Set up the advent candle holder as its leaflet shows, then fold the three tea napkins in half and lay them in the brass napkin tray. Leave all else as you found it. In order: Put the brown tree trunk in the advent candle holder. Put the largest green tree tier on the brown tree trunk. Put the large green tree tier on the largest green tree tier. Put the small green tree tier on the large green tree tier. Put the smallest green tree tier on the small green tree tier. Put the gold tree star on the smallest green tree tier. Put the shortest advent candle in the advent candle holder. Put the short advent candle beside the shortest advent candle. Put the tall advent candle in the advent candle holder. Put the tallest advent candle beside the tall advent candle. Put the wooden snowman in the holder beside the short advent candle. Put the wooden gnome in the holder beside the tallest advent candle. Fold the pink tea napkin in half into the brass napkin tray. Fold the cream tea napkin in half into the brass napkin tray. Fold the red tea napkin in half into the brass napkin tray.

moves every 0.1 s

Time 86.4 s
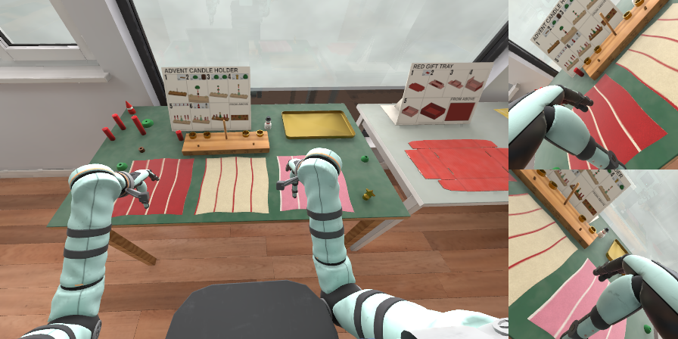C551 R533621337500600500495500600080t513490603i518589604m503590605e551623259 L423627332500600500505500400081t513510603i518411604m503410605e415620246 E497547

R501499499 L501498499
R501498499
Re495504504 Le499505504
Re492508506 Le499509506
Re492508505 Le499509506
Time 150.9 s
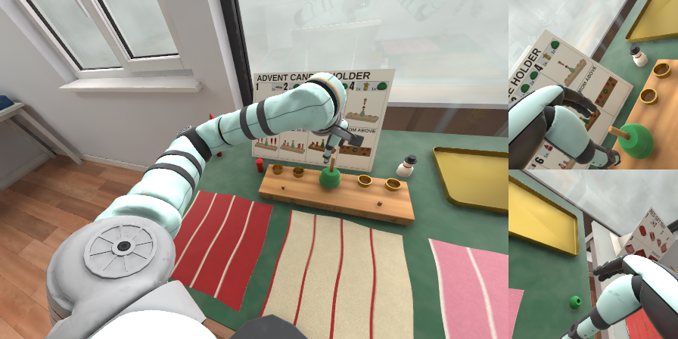C545 R659588256500600500583500555080t513490603i518589604m503590605e605594202 L538585343499600500436500423060t513497604i518425605m504424605e453565341 E542536

L459496507500498500500e461498497
L456504507500498500500t500499500i500501500e455498493
L455506507499497500500m500501500e453497489
L455507507
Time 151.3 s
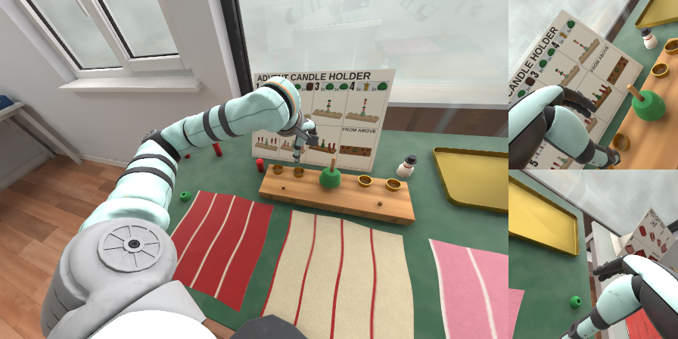C545 R659588256500600500583500555080t513490603i518589604m503590605e605594202 L520586347500600500439500421059t513496604i518425605m504424605e434564337 E542536

L455507507500498501500
L455507507500497501500
L455507507500497500500e457485476
L455507507500497500500e460489473
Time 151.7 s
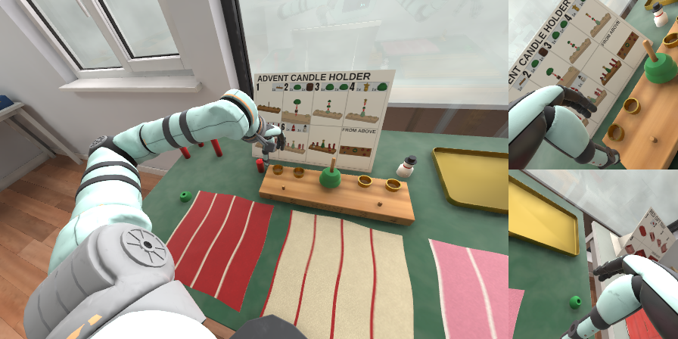C545 R659588256500600500583500555080t513490603i518589604m503590605e605594202 L500590350501600500442500418058t513496604i518425605m504425605e412557328 E542536

L456507506500497501500e464500472
L456506505t500499500i500501500e470516471
L455507504500497501500m500501500e473529469
L454507503500496501500
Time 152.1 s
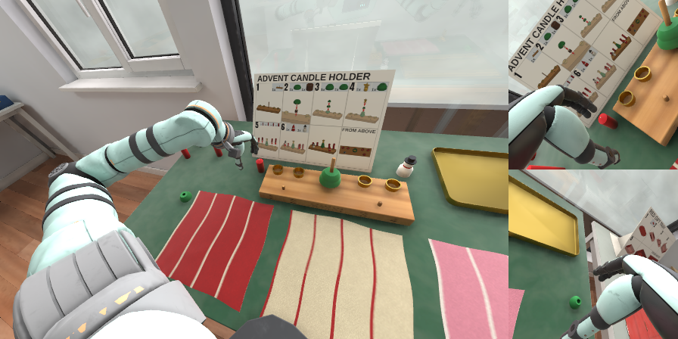C545 R659588256500600500583500555080t513490603i518589604m503590605e605594202 L481593353501600500445500416058t513496604i518426605m504425605e397564314 E542536

L454507502500497501500
L455507501500497501500
L455507499500496501500
L455507497500496501500
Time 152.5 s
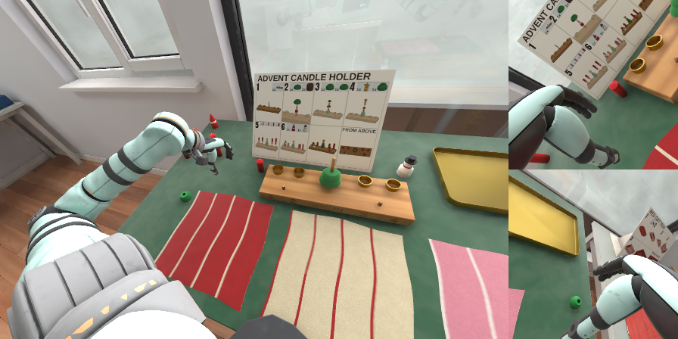C545 R660588257500600500583500555080t513490603i518589604m503590605e605594202 L461597354501600500449500414057t513496604i518426605m504426605e388575297 E542536

L455507496500496501500
L455507495500496501500e493518465
L455507494499496500500e496517466
L456508494499496500500
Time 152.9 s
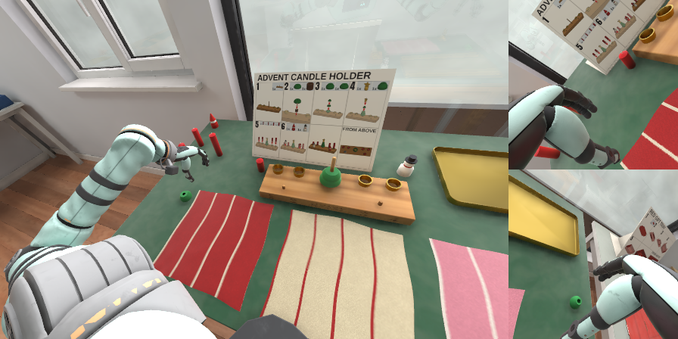C545 R659588256500600500583500555080t513490603i518589604m503590605e605594203 L441599352501600500454500411057t513496604i518426605m504426605e384582280 E542536

L457511494500496501500
L460516494500497501500
L470520496
L481523498e509518487
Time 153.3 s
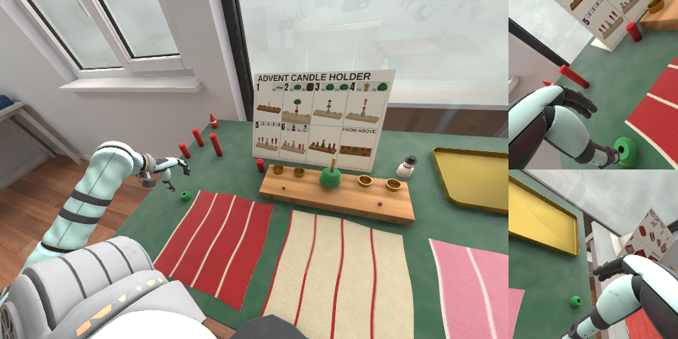C545 R660588257500600500583500555080t513490603i518589604m503590605e606594203 L424607351500600500457500410057t513496604i518426605m504426605e385588268 E542536

L490520499e509517492
L495514499e507511496
L497507499
hold
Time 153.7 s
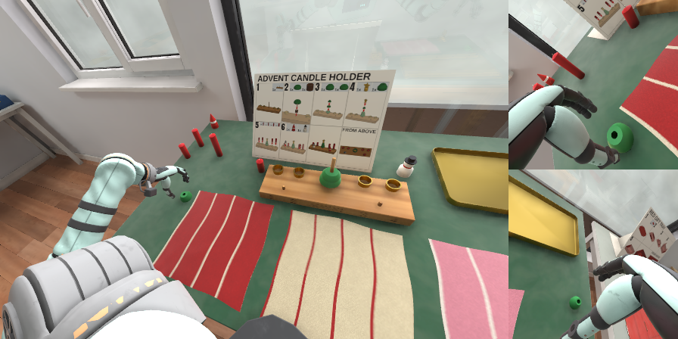C545 R660588257500600500583500555080t513490603i518589604m503590605e606594203 L421614351500600500457500410057t513496604i518426605m504426605e388594265 E542536

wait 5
L500498499
hold
hold
L500500499
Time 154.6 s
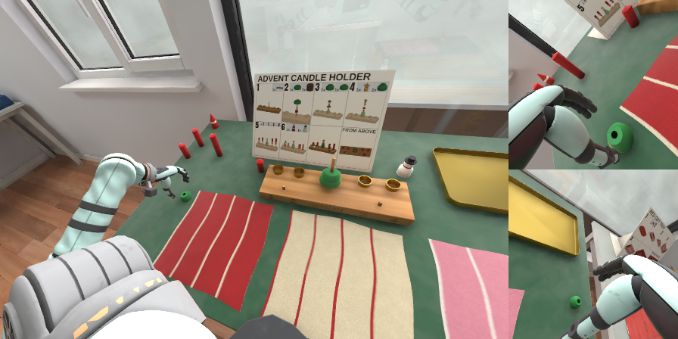C545 R660588257500600500583500555080t513490603i518589604m503590605e606594203 L421614351500600500457500410057t513496604i518426605m504426605e388594265 E542536

L500503499
L500505499
L500506498
L500509498
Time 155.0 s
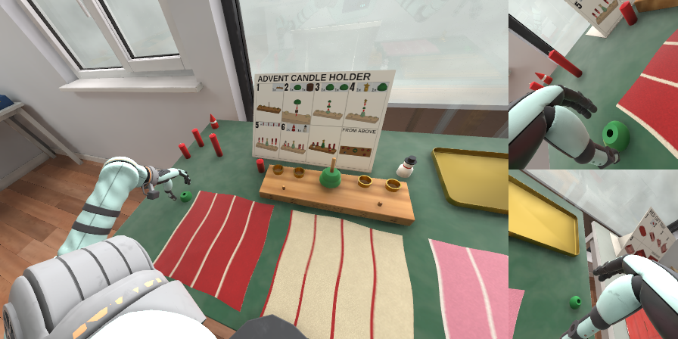C545 R660588257500600500583500555080t513490603i518589604m503590605e606594203 L421617350500600500457500410057t513496604i518426605m504426605e389595264 E542536

L500511499500499500500
L500511499
L500511499
L500509499
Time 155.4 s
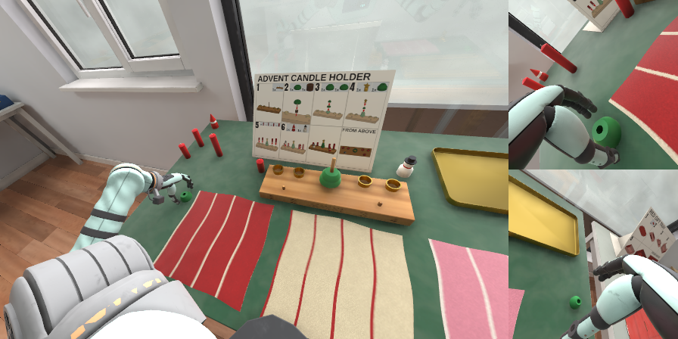C545 R660588257500600500583500555080t513490603i518589604m503590605e606594203 L421623350500600500458500409057t513496604i518426605m504426605e391598263 E542536

L500507499
L500505499e506508499
L500503499e505507500
Le502503500
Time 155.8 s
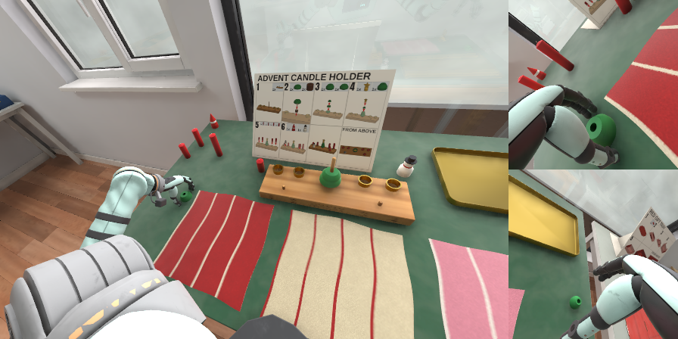C545 R660588257500600500583500555080t513490603i518589604m503590605e606594203 L421625350500600500458500409057t513496604i518426605m504426605e393601262 E542536

hold
L499499499
Lt500497500i500503500m500503500
Lt500495500i500505500m500505500
Lt500495500i500505500
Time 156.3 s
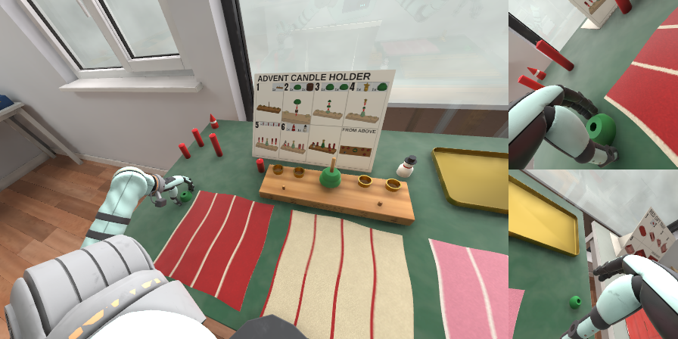C545 R660588257500600500583500555080t513490603i518589604m503590605e606594203 L421625350500600500458500409053t513493604i518429605m504428605e393601262 E542536

Lt500495500i500505500m500505500
Lt500495500i500505500m500505500
Li500505500m500505500
Lt500496500i500505500m500505500
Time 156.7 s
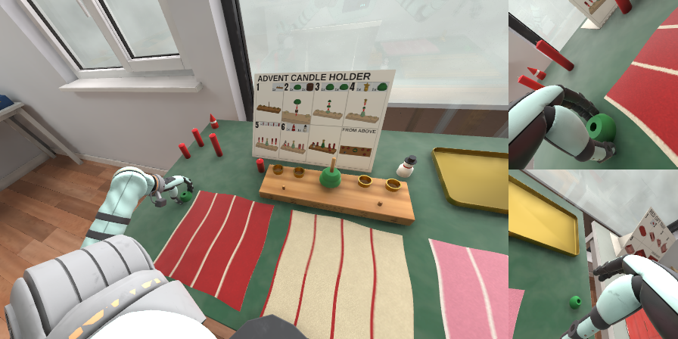C545 R660588257500600500583500555080t513490603i518589604m503590605e606594203 L421625350500600500458500409041t513488604i518435605m504434605e393601262 E542536

Lt500496500i500505500m500505500
Lt500496500i500505500m500505500
Lt499500500i500501500m499500500
Lt500495499i500503499m500501499
Lt501489498i500506499m500502499
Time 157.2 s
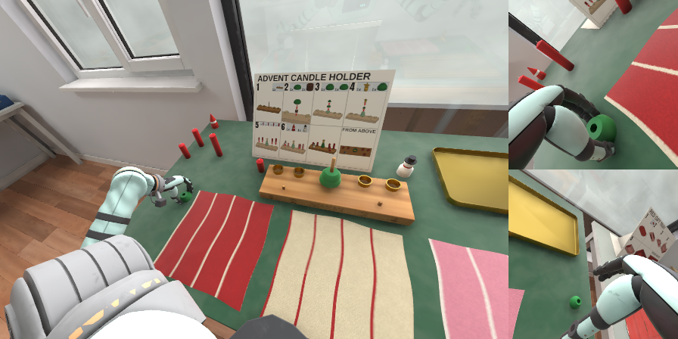C545 R660588257500600500583500555080t513490603i518589604m503590605e605594203 L421625350500600500458500409038t513487605i518437605m503437605e393601262 E542536

Lt501485497i500509498m500504499
Lt501487498
Lt501487498i500510498m500506499
hold
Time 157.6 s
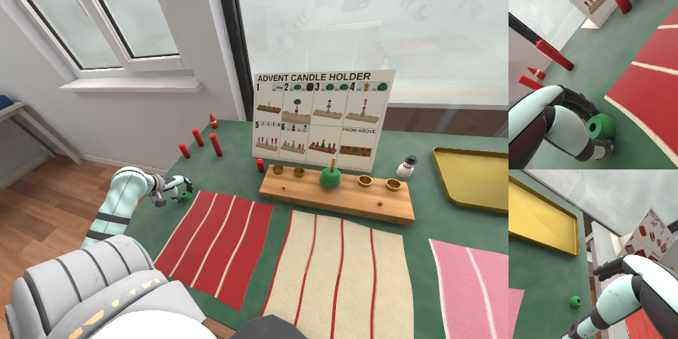C545 R660588257500600500583500555080t513490603i518589604m503590605e606594203 L421625350500600500458500409035t513485604i518438605m503437605e393601262 E542536

hold
L500497499
L500494499
L500491499
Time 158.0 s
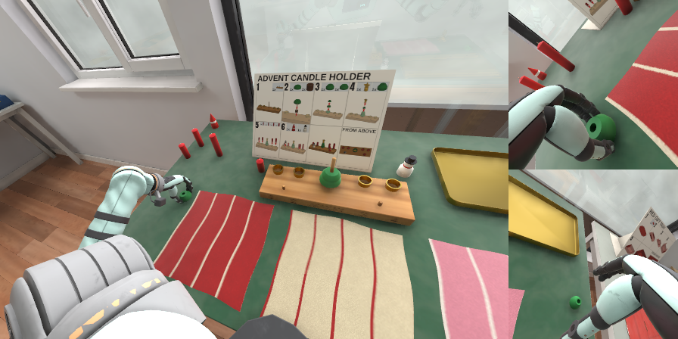C545 R660588257500600500583500555080t513490603i518589604m503590605e606594203 L421624350500600500458500409035t513485604i518438605m503437605e393600262 E542536

L500488499
L499480499
L501471500
L510466501
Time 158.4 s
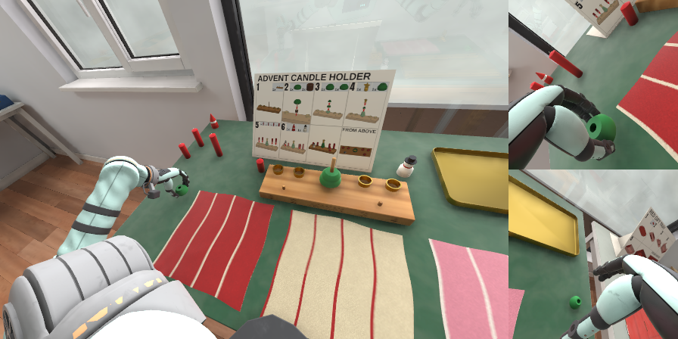C545 R660588257500600500583500555080t513490603i518589604m503590605e606594203 L422614350500600500458500409035t513485604i518438605m503437605e389595264 E542536

L520465502500501500500
L530471503500503499500e493484526
L537478504500503499500e498489530
L541482505500503500500
